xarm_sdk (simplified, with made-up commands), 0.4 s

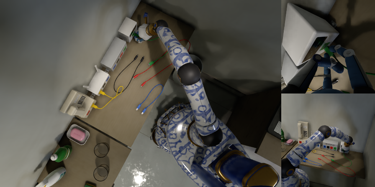R 738 -95 52, 46 28 -84, -75 -38 -54, 22, tips 0 29 102, 12 5 147, -14 4 147. Base. Camera 332 203 1360, 9 -7 -99, -64 -77 -1
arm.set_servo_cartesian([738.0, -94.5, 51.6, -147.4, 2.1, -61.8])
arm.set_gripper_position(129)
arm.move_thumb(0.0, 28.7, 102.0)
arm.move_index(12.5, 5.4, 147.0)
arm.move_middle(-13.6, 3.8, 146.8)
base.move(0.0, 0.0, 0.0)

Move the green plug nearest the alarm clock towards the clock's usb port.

arm.set_servo_cartesian([741.1, -91.9, 49.9, -144.2, 3.5, -62.2])
arm.set_gripper_position(38)
arm.move_thumb(0.0, 28.1, 101.5)
arm.move_index(-6.3, -2.7, 136.3)
arm.move_middle(7.2, -0.7, 136.2)
base.move(-0.1, 0.1, 0.0)
